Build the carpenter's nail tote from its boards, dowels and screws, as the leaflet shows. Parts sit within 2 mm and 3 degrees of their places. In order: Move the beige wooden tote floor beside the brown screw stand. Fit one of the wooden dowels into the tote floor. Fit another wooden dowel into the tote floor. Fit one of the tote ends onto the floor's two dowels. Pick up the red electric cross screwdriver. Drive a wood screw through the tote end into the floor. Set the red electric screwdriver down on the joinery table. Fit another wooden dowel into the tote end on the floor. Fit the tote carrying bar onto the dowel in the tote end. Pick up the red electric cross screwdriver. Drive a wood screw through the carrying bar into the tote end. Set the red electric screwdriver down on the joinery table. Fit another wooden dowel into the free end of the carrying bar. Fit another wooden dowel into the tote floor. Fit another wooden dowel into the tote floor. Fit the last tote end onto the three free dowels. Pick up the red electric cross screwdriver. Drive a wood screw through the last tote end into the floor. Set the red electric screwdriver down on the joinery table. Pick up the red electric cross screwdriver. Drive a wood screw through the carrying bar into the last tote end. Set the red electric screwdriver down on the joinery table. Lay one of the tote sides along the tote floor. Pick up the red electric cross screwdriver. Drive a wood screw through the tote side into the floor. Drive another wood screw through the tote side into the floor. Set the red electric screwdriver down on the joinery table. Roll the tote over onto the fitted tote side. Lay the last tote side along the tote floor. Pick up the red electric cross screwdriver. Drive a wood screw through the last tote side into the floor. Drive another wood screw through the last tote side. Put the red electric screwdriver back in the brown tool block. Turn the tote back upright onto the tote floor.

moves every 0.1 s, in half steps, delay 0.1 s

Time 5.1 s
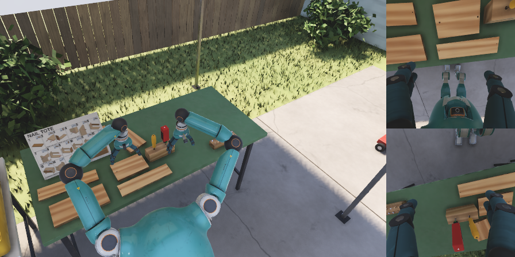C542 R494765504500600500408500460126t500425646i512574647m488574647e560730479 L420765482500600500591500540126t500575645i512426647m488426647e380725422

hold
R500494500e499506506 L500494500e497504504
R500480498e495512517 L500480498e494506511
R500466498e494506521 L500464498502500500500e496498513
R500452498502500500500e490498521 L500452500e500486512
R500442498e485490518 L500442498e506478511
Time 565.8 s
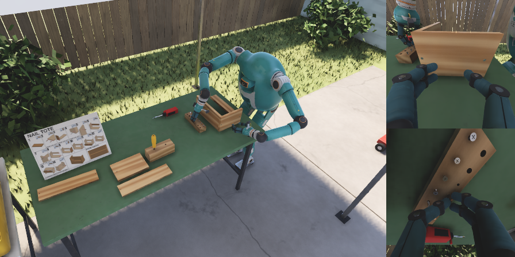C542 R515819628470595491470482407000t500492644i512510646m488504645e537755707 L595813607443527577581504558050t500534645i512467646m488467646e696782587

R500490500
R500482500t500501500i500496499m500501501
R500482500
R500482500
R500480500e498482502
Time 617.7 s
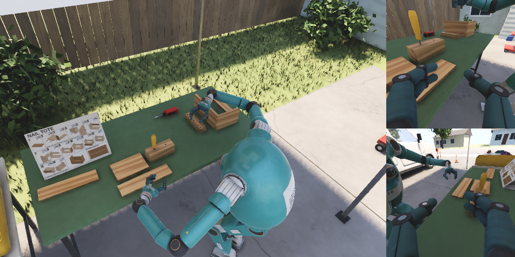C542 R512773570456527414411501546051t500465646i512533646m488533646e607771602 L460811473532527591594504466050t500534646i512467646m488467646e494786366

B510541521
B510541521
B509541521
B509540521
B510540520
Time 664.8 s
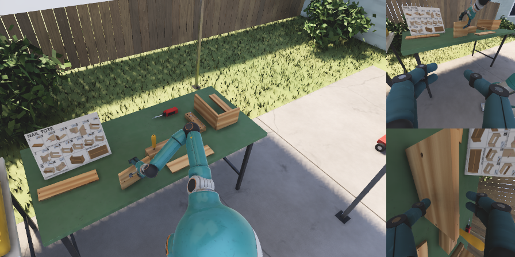C542 R427800492452569554453427550063t500455646i512535647m488535647e509732506 L408811323494527596600504505050t500534646i512467646m488467646e481786241

R497480504471500477500t500509500
R497482506471498477500t500504499i500495499m500495499
R497484506472498475500t500516497i500485497m500485497
R497484506474500475500t500503500i500498500m500498500
R497486504473500477500t500501501i500504501m500504501
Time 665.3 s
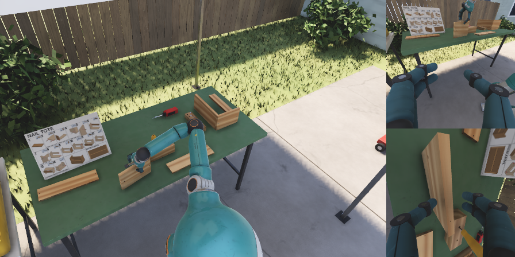C542 R427795493470589534439454565039t500470644i512525645m488526645e511727504 L408811323494527596600504505050t500534646i512467646m488467646e481786241

R497486504471498477500
R497488506472498475500
R497490506472500475500
R497490506473500477500
R495490503475498478500e466518498
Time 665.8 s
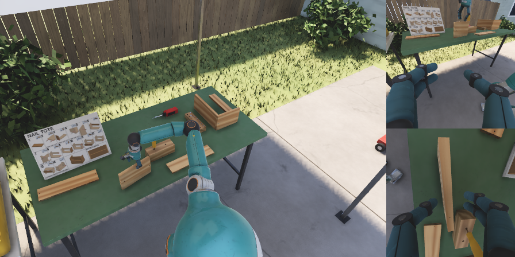C542 R426792494490599509432487572050t500466646i512533647m488533647e505732505 L408811323494527596600504505050t500534646i512467646m488467646e481786241

R497492504477498480500e464518498
R498494502486500487500
R500498502495500495500
hold
hold
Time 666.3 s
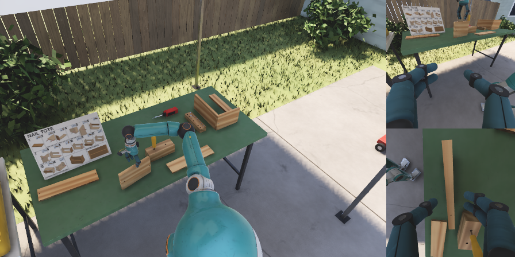C542 R426790494500600498430502572050t500466646i512533647m488533647e500734505 L408811323494527596600504505050t500534646i512467646m488467646e481786241

R500516498
R498532498502500500500
R498542498
R498542498502502500500
R498542500
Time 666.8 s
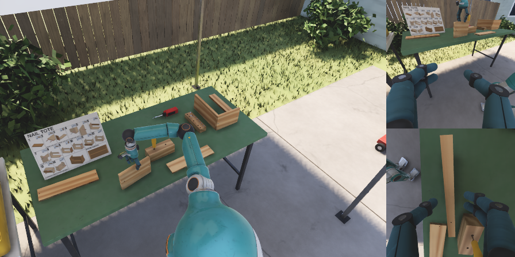C542 R426798494501600499431501572050t500466646i512533647m488533647e500736505 L408811323494527596600504505050t500534646i512467646m488467646e481786241

R500538500
R502536500
R500530500
R500518500
hold
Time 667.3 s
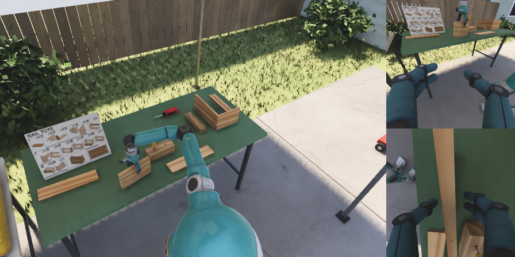C542 R426807494500600499431501572050t500466646i512533647m488533647e499739505 L408811323494527596600504505050t500534646i512467646m488467646e481786241

hold
hold
Rt500505500i500495500m500495500
hold
Rt500506500i500495500m500495500
Rt500506500i500495500m500495500
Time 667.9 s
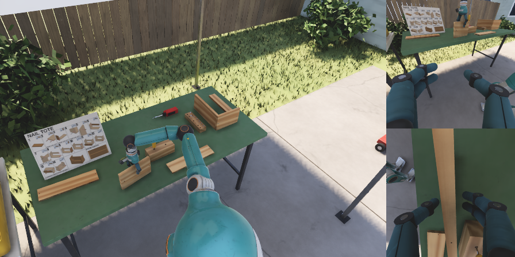C542 R426807494500600499431501572041t500470646i512529647m488529647e499739505 L408811323494527596600504505050t500534646i512467646m488467646e481786241

Rt500506500i500495500m500495500
Rt500506500i500495500m500495500
Rt500506500i500495500m500495500
Rt500506500i500495500m500495500
Rt500506500i500495500m500495500
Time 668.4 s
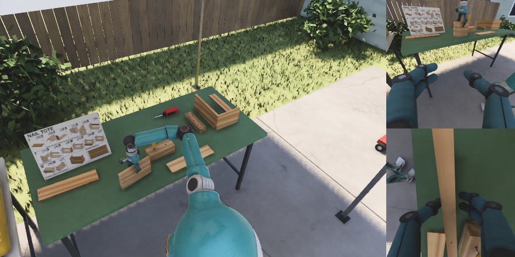C542 R426807494500600499431501572025t500480646i512522647m488522647e499739505 L408811323494527596600504505050t500534646i512467646m488467646e481786241

Rt500506500i500495500m500495500
Rt500506500i500494500m500495500
Rt500506500i500495500m500495500
Rt500501500i500497500m500498500
Rt500516492i500488495m500489495
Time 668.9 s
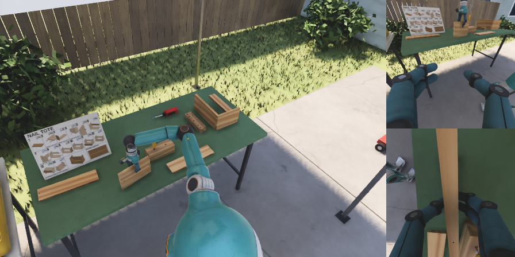C542 R426807494500600499431501572015t500485647i512517647m488517647e499739505 L408811323494527596600504505050t500534646i512467646m488467646e481786241

Rt500529482i500477489m500477489
Rt500539473i500469483m500469484
Rt500537474
hold
Rt500536475i500469483
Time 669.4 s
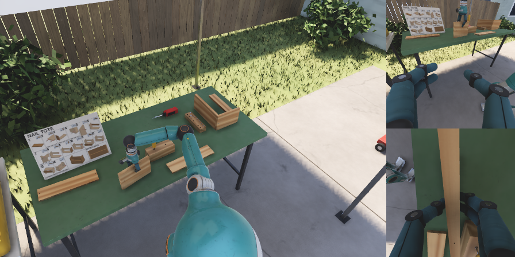C542 R426807494500600499431501572011t500488644i512516646m488516646e499739505 L408811323494527596600504505050t500534646i512467646m488467646e481786241

Rm500469484
hold
hold
hold
R500496500
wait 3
R500480500
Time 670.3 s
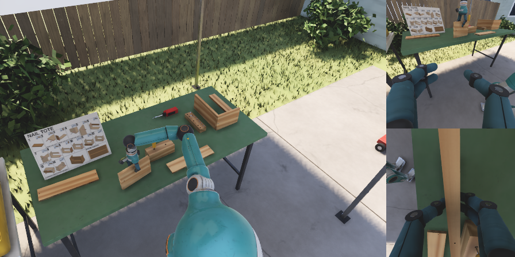C542 R426807494500600499431501572011t500488644i512516646m488516646e499739505 L408811323494527596600504505050t500534646i512467646m488467646e481786241

R500460498
R506444499
R516436499
R527418498
R537406496
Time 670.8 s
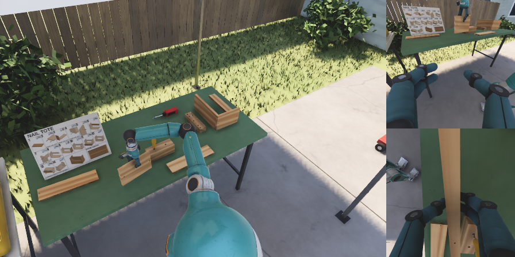C542 R429791494500600499431501572011t500488644i512516646m488516646e503733505 L408811323494527596600504505050t500534646i512467646m488467646e481786241

R543400495
R550402494
R566416493
R580438493
R588486493e590442473
